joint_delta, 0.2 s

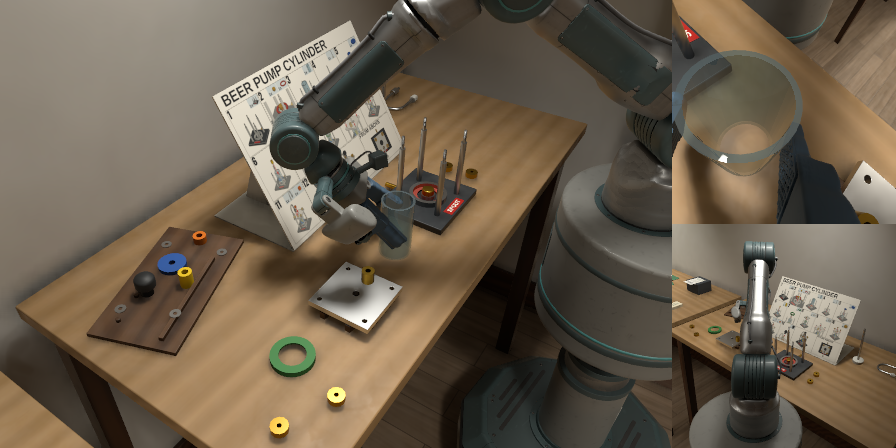R joints -48 48 86 7 87 8, 320 368 54, -53 -40 -75, -60 80 0, 74. Torso joints 125. Base. Camera -114 1008 695, 52 -58 -62, -75 -66 0

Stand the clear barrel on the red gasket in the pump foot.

R493437567489406508500 B500500500
